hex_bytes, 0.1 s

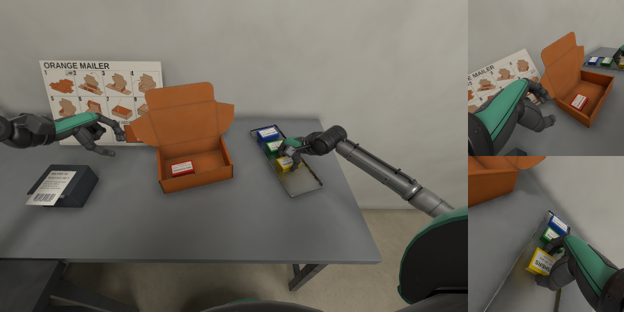R 194 545 475, -1 100 0, -35 0 93, 44, tips 15 16 124, 24 75 125, 6 76 125, -10 41 58, -22 41 53. L -309 375 384, 37 92 13, -20 21 -96, 32, tips 15 -23 125, 24 -70 125, 6 -71 125, -10 -40 66, -22 -39 59. Base. Head -16 46. Camera 1416, 1 73 68, 100 -1 0

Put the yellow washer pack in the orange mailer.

80280076F800800800B22800800800800800800800800800800800800800800800800800800800800800ABC800800800800800800800800800800800800800800800800800800800800
